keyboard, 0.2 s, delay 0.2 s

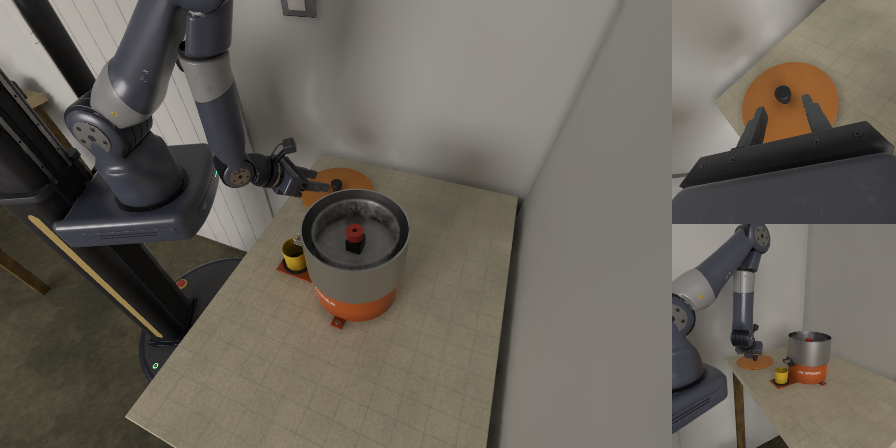R -79 548 640, 69 58 42, 53 -1 -85, 52. Camera 621, -5 74 67, 100 6 0

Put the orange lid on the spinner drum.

> w1
